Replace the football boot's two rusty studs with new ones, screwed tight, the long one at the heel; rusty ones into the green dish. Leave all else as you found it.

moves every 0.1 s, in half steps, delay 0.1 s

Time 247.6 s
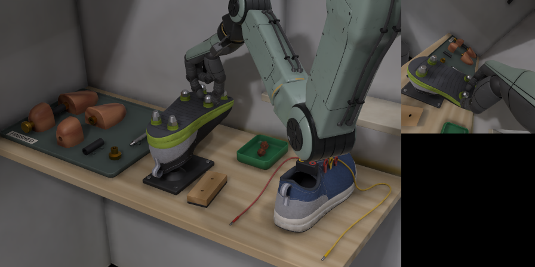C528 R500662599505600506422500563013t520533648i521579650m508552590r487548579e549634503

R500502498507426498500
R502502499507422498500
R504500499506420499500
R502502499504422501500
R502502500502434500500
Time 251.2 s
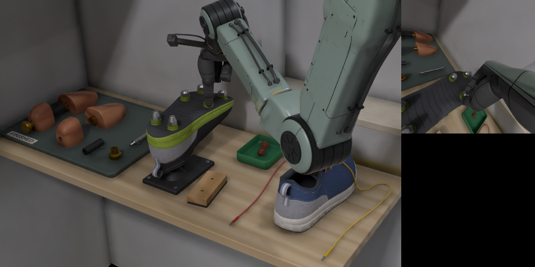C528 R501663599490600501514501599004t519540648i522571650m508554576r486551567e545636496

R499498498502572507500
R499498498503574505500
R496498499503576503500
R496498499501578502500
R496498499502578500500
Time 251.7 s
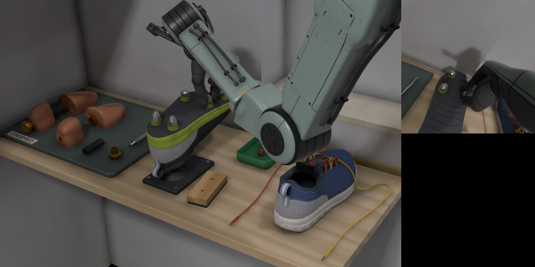C528 R501663598489599512574500567003t518540648i522571650m508554576r486551567e537633500

R496498501500566500500t506518494
R496498501498548500500
R498496501498526500500
hold
hold
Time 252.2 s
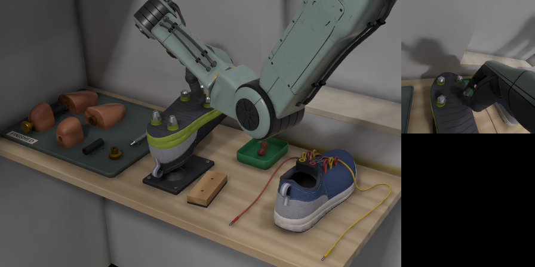C528 R501663598495598516596500527003t518540648i522571650m508554576r486551567e527626509

Rt505514496i502486496
R497498503500496500500t502505499i501495499
R499498504500480500500t500499500i500500499
R501498502500460500500i500500499
R501498502498440500500t500499500i500500499
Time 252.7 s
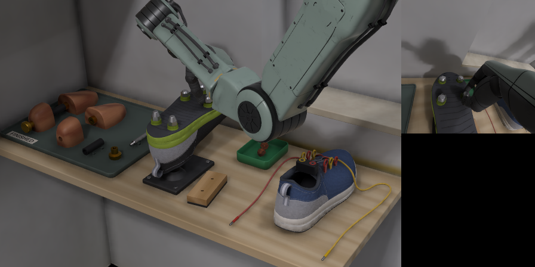C528 R501663598493599516593500537006t518538648i522573650m508554576r486551567e528627508

R502498500496426499500i500501500
R502498500497422497500t500498500i500502500
R501498502499422498500t500496499i500504500
R501500502497426495500t500496499
R500500502498428493500
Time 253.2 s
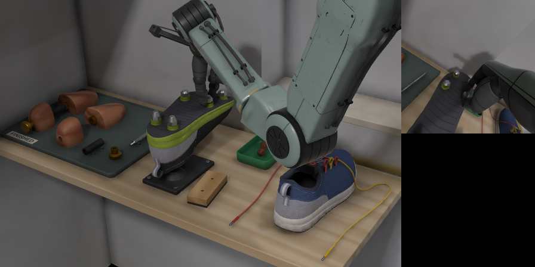C528 R501662599488599506548501588011t518535648i521577650m508554576r486551567e539634498

R498500501498428493500t500500501i499501500m500499506r500498505
R498500501498430491500t501501501m500500507r500497507
R500502500500432490500t501501501m500499510r500497508
R500502500502432490500t501500500r500499507
R498500500502432490500m500500506r500500505
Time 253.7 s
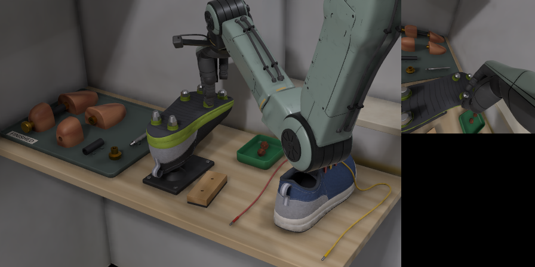C528 R501662599496600499483500599012t519534649i521578650m508552585r487548575e546636497

R498500500504432491500m500500503
R498500500504432491500r500500502
R498500500506432491500m500500501
R499500498508430494500
R501502496507430496500
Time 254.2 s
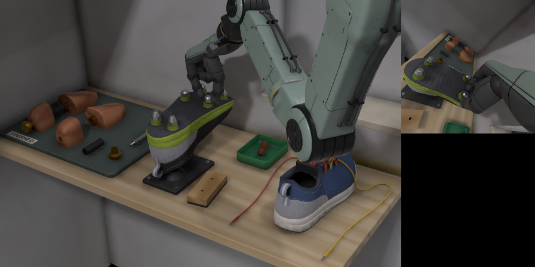C528 R500662599505600505427500568013t519534648i521578650m508552589r487548580e548634502

R500502498507428496500
R500500498507426496500
R502500499507422498500
R502502499506420501500
R502502499504422501500
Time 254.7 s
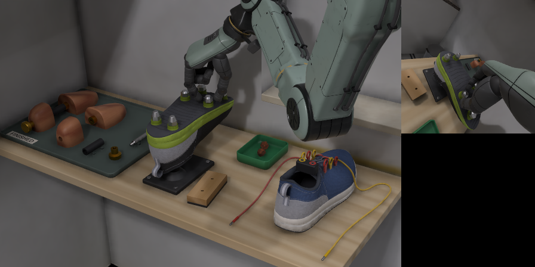C528 R500662599500599516400500503013t519534648i521578650m508552589r487548580e549630512

R504502501502434500500
R502502500500450500500
R500500498498474500500
R500498498498492500500
hold
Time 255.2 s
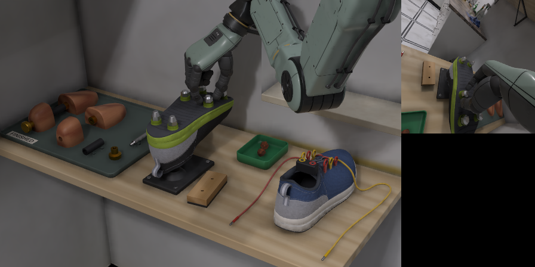C528 R500663599492598516409499459013t519534648i521578650m508552589r487548580e548623524

R500500500
Rt500501500i500499500
Rt500504500i500496500
hold
R500500500500502500500t500504500i500496500
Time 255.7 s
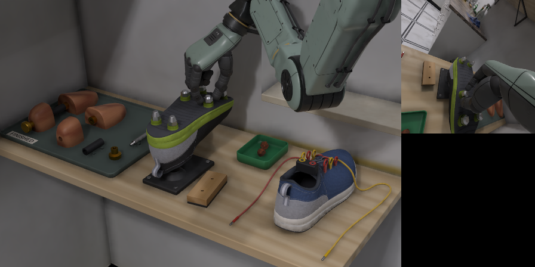C528 R500663599492599515409499459009t519536648i521576650m508552589r487548580e548622525

Rt500504500i500496500
R500500498500502500500i500496500
R500500498500506498500t500499500i500499500
R500500500500520498500t501506498i501493498m500500499r500500499
R498500500498538500500t502513496i502486495m500500496r500500496
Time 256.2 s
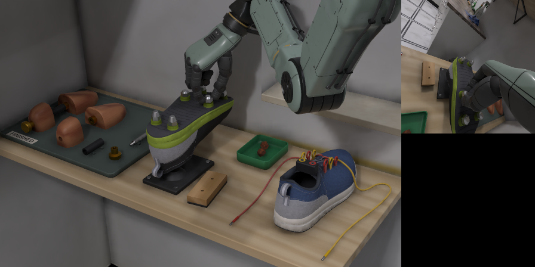C528 R500663599494599516407500463006t519538649i521574650m508552589r487548580e548623524

R498500500498560500500t502518494i503482493
R498500500496574499500m500500496r500500496
R498498500494580501500t502518494i503483494m500500496r500500497
R498498501493578502500m500500496r500500497
R500498502493576502500m500500496r500501497
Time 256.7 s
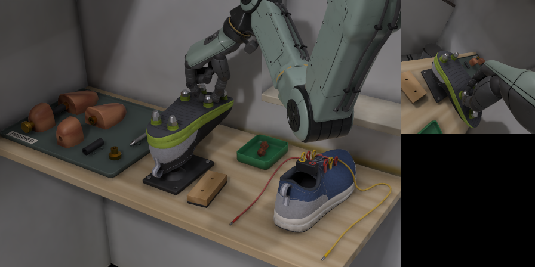C528 R500663599503599512403500525003t518540648i521571649m508552583r487548574e549630511

R500498502493574502500m500500496r500501497
R500498502493572504500
R500498500494570507500t504517495m500500497r500501497
R500498500494568509500
R502498500496568509500m500501498r500501498
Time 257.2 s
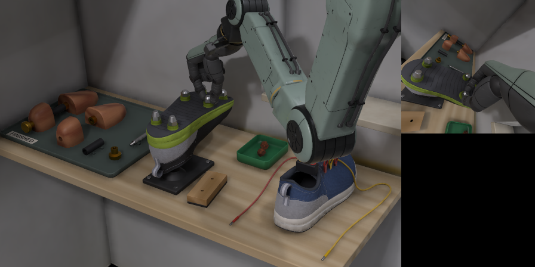C528 R501663599503600501441500581003t518540648i522572650m508553578r487550570e548635501

R502498500496568509500
R500498500498568510500m500501499r500502499
R500498500500568510500
R500498498500568510500
R500498498500568508500
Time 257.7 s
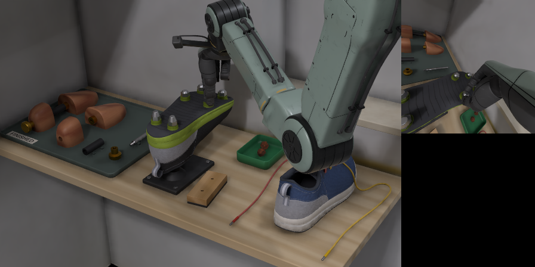C528 R501663599492600500501500600004t518540648i522571650m508554576r486552568e546636496

R498498500502570509500
R499498498502572507500
R499498498503574505500
R496498499503576503500
R496498499504580501500t505518494
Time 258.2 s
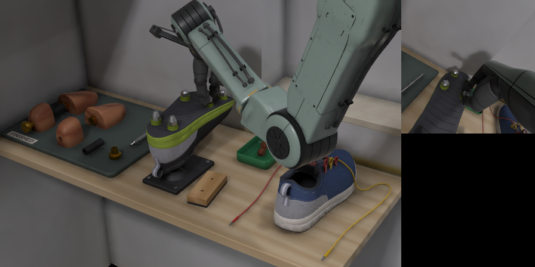C528 R501663598487599509564501577004t518540648i522571650m508554576r486552568e539634498

R496498499502578500500
R496498501500566500500
R496498501500550500500
R498496501499526498500
R499496504498508500500
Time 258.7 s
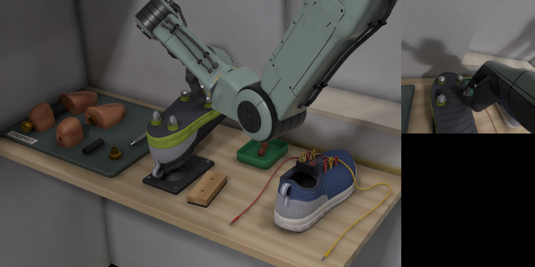C528 R501663598495598517596500528004t518540648i522572650m508554576r486552568e528627508

R499498504
hold
Rt505513496i502487496
Rt502505499i501496499
R500498502500494500500t500499500i500501500
R500498502500480500500
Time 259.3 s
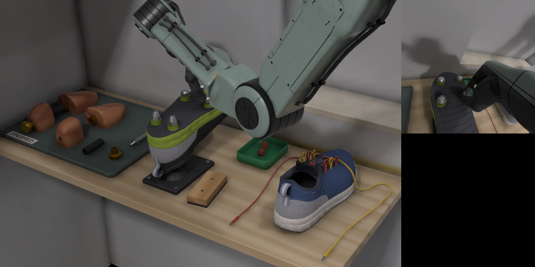C528 R501663598495599516596501527004t518540648i522572650m508554576r486552568e527625510

R501498502500462500500t500499500
R501498502498442500500i500501500
R502498500498426500500t500498500i499503500
R504498501499422498500t500497500i499504500
R504498501499422496500t500496499
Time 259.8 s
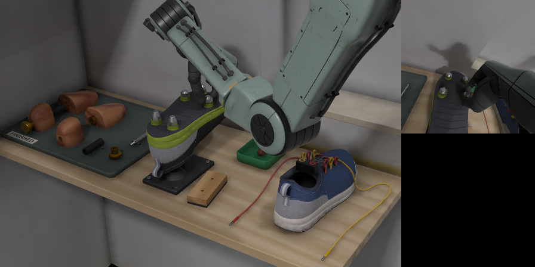C528 R501663599489599511576501564008t518537648i521575650m508554576r486552568e534631502

R501500502497424495500i500501500
R499500504498426493500t501499500m500500502r500499503
R497500503498428493500i500501500m500501505r500497507
R498500501498430491500m500499505r500497508
R498502500500432490500t501500501m500499508r500498507
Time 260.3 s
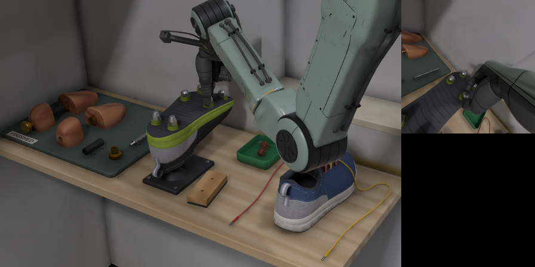C528 R501662599491600501516501599013t518534648i521578650m508554578r487550571e544636497

R498502500502432490500m499499505r500499505
R498500500502432490500m499501504
R498500500504432491500m500500503r500500502
R498502500504432491500m500500503
R499500498506432491500
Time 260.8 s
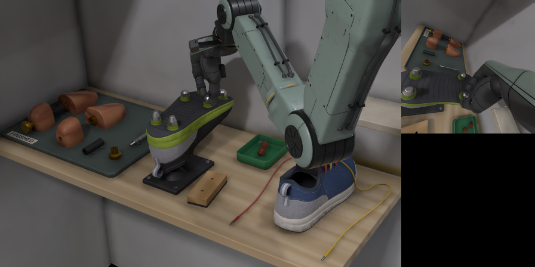C528 R500662599501600501452500588013t519534649i521579650m508553586r487548579e548635499

R499500498508430494500m500500502
R500500498507430496500
R500502498507428496500
R502500499507424498500
R502502499507422498500
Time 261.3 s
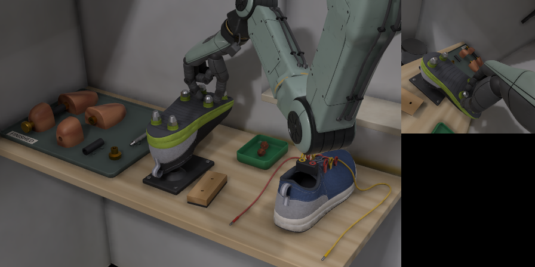C528 R500662599504599511408500540013t519534649i521579650m508553589r487548579e549633507

R502502500506422499500
R502502499504422501500
R502502499502434500500
R502502500500452500500
R502500500498474500500
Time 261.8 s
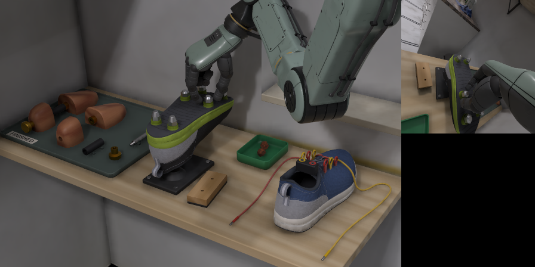C528 R500663599494598517405500470013t519534649i521579650m508553589r487548579e549625521

hold
hold
R500500500500500500500
R500500500
Rt501502500i500499500
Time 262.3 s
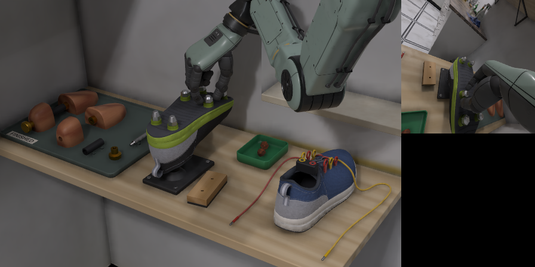C528 R501663599492599515409499459013t519534649i521579650m508553589r487548579e548622525

Rt500506500i500495500
R500500500500502500500t500506500
Rt500505500i500495500
R500500500500502500500t500505500i500495500
Rt501503499i501497499
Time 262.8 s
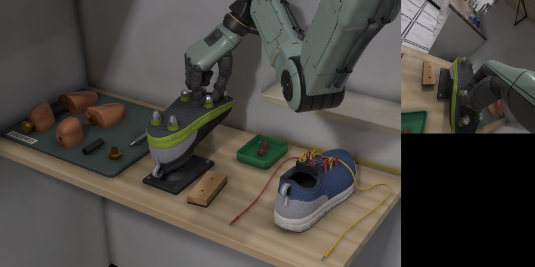C528 R501663599493599515409499460005t519539649i521574650m508553589r487548579e548623524

R498500500500506500500t501510497i502490497m500500498r500500498
R498500500500520500500t502517494i503484494m500500496r500500496
R499500498498538500500t502519493i503482493
R499500498498560500500t502519494m500500496r500500496
R498498500496574499500t503519494m500500496r500500497
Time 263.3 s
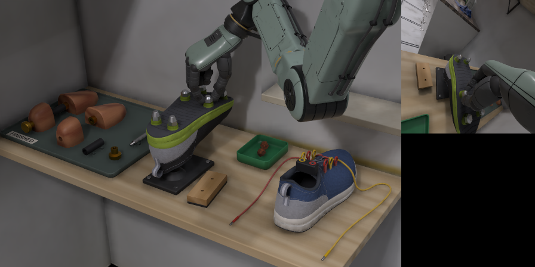C528 R501663599496599515402499480003t519541648i522572650m508553586r487548576e549625520

R498498500494578499500i502483494m500500496r500500497
R498498501494578501500m500500496r500501497
R498498501493576502500
R498498501493574504500m500500496r500501497
R500498502492572506500
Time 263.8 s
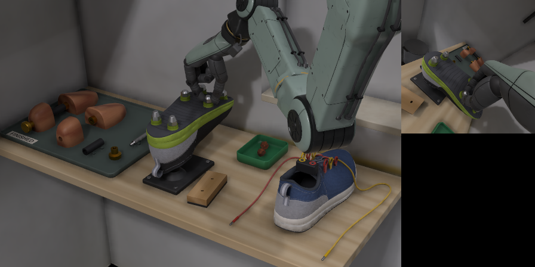C528 R501663599505600507414500550003t518541648i521572649m508553580r487549571e549633506

R500498502494572507500m500500497r500501497
R500498502494570507500
R500498502496568509500
R500498500496568509500t505519494m500501499r500502499
R500498500498568510500
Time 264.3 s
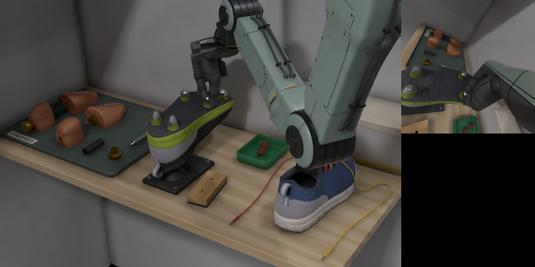C528 R501663599499600499463500593003t518541648i521572649m508553576r487550568e548635499

R500498500500568510500
R500498500500568510500
R500498500502568509500
R498498500502570509500
R498498500502572507500
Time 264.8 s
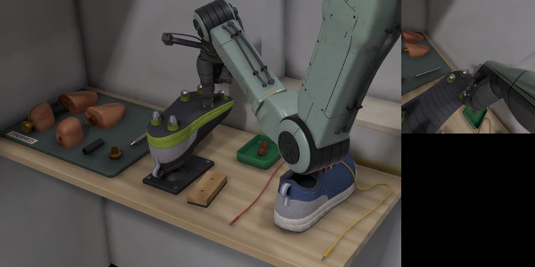C528 R501663598489599502526501596003t518541649i521572650m508554576r487552567e544636496

R498498500503574505500
R496498499505578503500
R496498499504580501500
R496498501502578500500
R496496501500566500500
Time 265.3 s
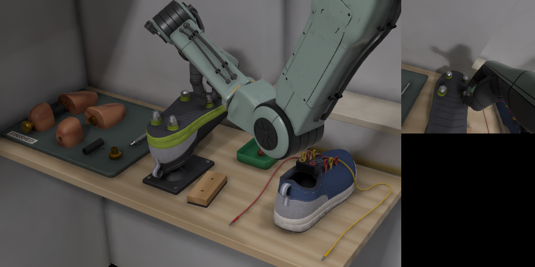C528 R501663598490599514584500555003t518541648i521572650m508554576r487552567e534631502

R496496501500550500500
R498496501500526500500
Rt506519494
hold
hold
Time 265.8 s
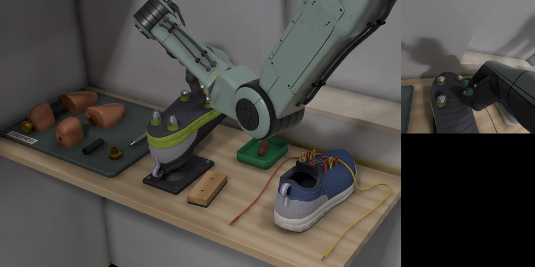C528 R501663598495599516596501528003t518541648i521572650m508554576r487552567e527626509

Rt503510497i501491497
R499498504500496500500t499500500i500499500
R499496504500482500500t500499500i500501500
R501496502500462500500
R502498500498440500500t501500500i500501500
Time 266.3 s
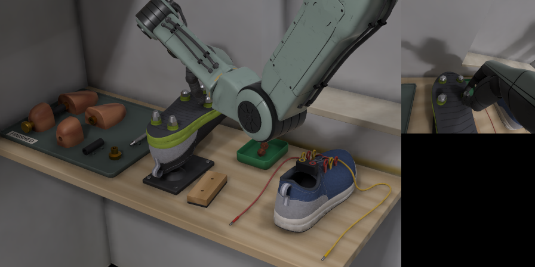C528 R500663598493599515593501537006t517539649i521574650m508554576r487552567e528627508

R504498501499426498500t501499500
R503498503499422498500t500495500i499504500m500500501r500500501
R501498502497424497500t500494499i499505499m500500502r500498505
R501500502497426495500t500495499i499504500m500498508r500499506
R500500502498426493500t501498500i500501500m500499505r500499506
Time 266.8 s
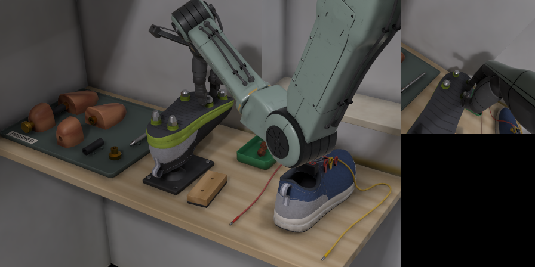C528 R501662599488599505548501588014t519534648i520579650m508554577r487551570e539634499

R498500501498428493500t501500500m500499508r500499506
R498500501500430492500m499500506r500498505
R500502502500432492500t500501500m499500506r500498505
R500500502500434490500
R498500500502432490500m500500502
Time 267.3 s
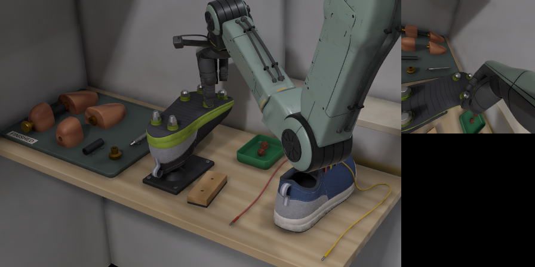C528 R501662599496600499483501599014t519533648i521579650m508552588r487549579e546636497

R496500499504432491500
R499500498506432491500
R499500498506432491500
R500502498508430494500
R500500498507428496500
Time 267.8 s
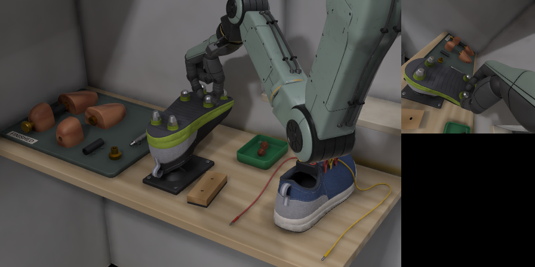C528 R500662599505600505427500568014t519533648i521579650m508552589r487548580e548635501

R500502498507428496500
R500500498507426496500
R502502499507422498500
R504502499506420501500
R502502499504422501500
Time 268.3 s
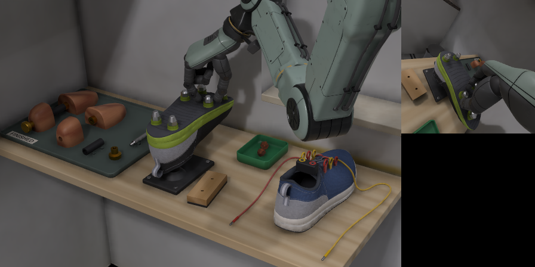C528 R500663599500599516400500503013t519533648i521579650m508552589r487548580e549630512

R502502500502434500500
R502500500500450500500
R502500500498474500500
R500500498498492500500
hold
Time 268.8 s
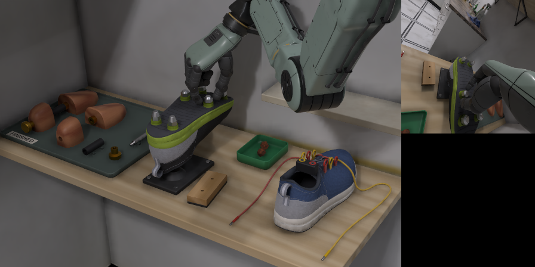C528 R500663599492599515409499459013t519533648i521579650m508552589r487548580e548623524

hold
Rt500501500
R500500502500502500500t500504500i500496500
hold
R500500500500502500500t500504500i500496500
Rt500503500i500496500
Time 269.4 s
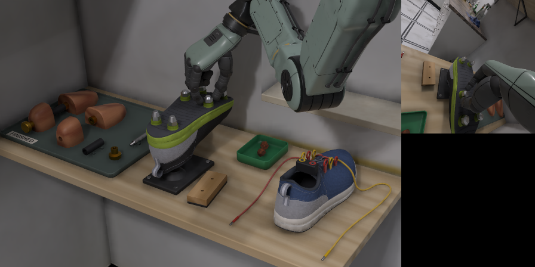C528 R500663599492599515409499459009t519536648i521577650m508552589r487548580e548622525

R500500498500506500500t500503500i501496500
R498500500500522498500t500501500i501496500
R498500500500540498500i500499500
R499500498498558500500t501507498i501493498m500500499r500500499
R498500500496574501500t502514496i502487496m500500496r500500496
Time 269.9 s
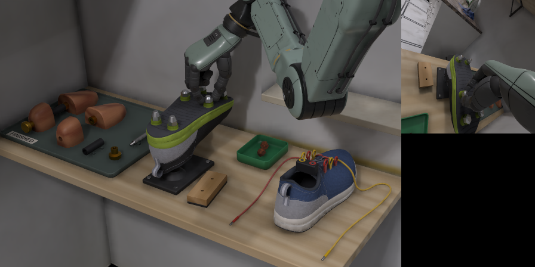C528 R500663599496599516403500475006t519538649i522573650m508552589r487548580e549625520

R498500501494578501500t503519494i503482493
R498498501494578501500m500500496r500500496
R500498502493576502500t503519494i502483494m500500496r500500497
R500498502493572504500m500500496r500500497
R500498502492570506500m500500496r500501497
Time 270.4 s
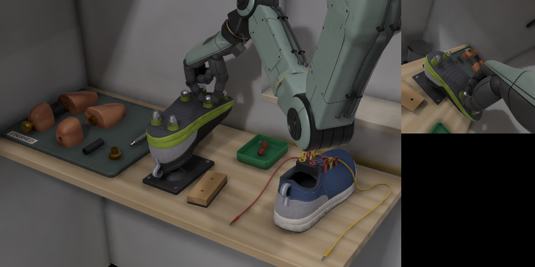C528 R500663599505600509411500545003t519540648i522571650m508552584r487548575e549633506

R500498502492570506500m500500496r500501497
R501498502494570507500
R502498500496568509500m500500497r500501497
R500498500496568509500
R502498500498568510500m500501498r500501498
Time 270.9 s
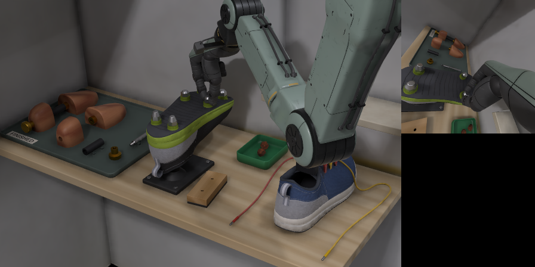C528 R501663599500600499457500590003t519540648i521571650m508553578r487550570e548636499

R502498500500568510500t504519494m500501498r500501498
R500498498500568510500
R500498498500568508500
R500498498502568507500
R499498498502570507500
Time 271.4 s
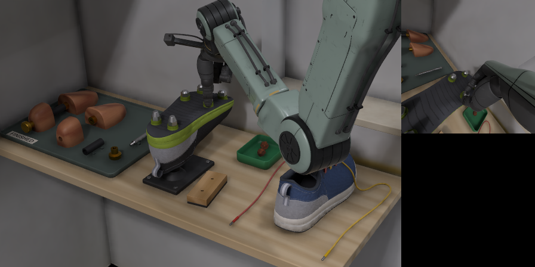C528 R501663599490599502521501598004t519540648i521571650m508554576r487551567e544636496

R499498498502574507500
R498498500503576505500
R496498499502580500500
R496498499502578500500
R496498501500566500500
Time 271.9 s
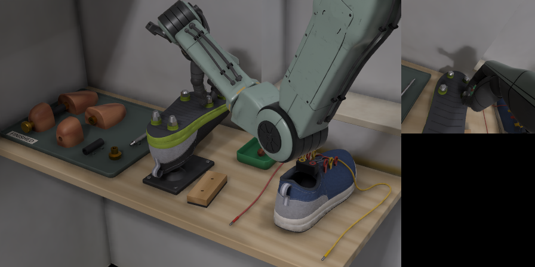C528 R501663598489599513579501561004t518540648i521572650m508554576r487551567e534631502

R498496501498548500500
R498496501498526500500t506518494r500501500
hold
hold
Rt504514496i502487496
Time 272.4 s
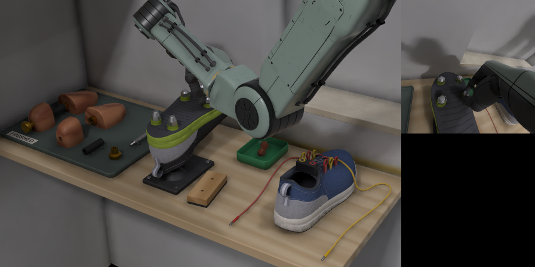C528 R501663598495599516596500527004t518540648i521572650m508554576r487552567e527626510

R500498502500496500500t501505499i501495499
R500498502500480500500t499500500i500501500
R501496502498460500500t500499500
R501496502498440500500
R502498500498426500500t500499500i500501500
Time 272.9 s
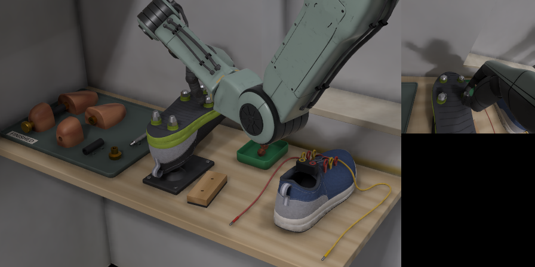C528 R501663598493599515591500541006t518539649i521574650m508554576r487552567e529628507

R504500501499422498500t500497500i500503500
R503500503497422497500t499496499i499504499
R501500502497424495500t499496499
R500500502498428493500t500498500m500500501r500499501
R498502501498430491500i500501500m500500502r500498505
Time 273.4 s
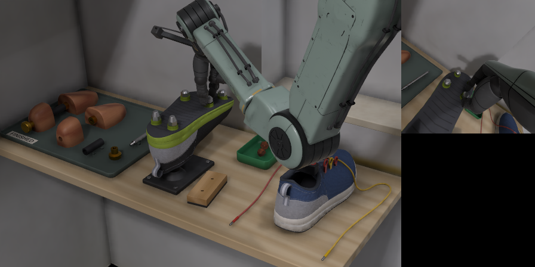C528 R501662599488599505541500591012t518534648i521578650m508554576r487552567e541635497

R498502501498430491500t501500501m500499509r500499506
R498502500500432492500m500499506r500499506
R498500500502432492500t501500500m500498506r500499506
R498500500502432490500m500498505r500499505
R498500500502432490500r500499504
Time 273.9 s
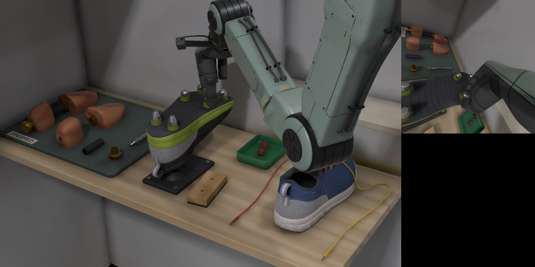C528 R500662599497600499477500597013t519533649i521579650m508552583r487550575e547636497

R498500500504432491500m500500503r500499503
R498500500506432491500m500501502
R499500498508430494500
R500500498508428494500m500501501
R501502496507428496500m500501501
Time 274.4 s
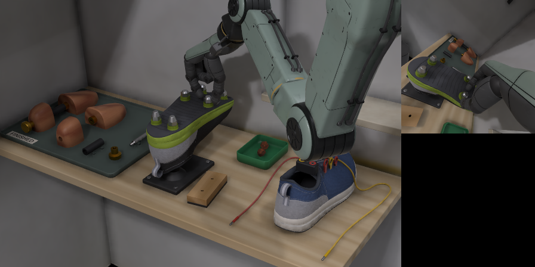C528 R500662599505600506422500563013t519533648i521579650m508551588r487548580e549634503

R500502498507426498500
R502502499506422499500
R504502499506420499500
R504502499504422501500
R502502500502434500500
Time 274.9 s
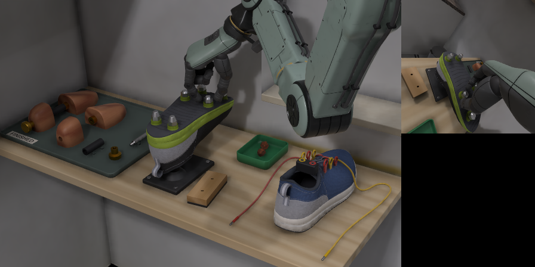C528 R500663599499599516400500496013t519533648i521579650m508552589r487548580e549629515

R500500500500450500500
R500500498498474500500
R500500498498492500500
hold
hold
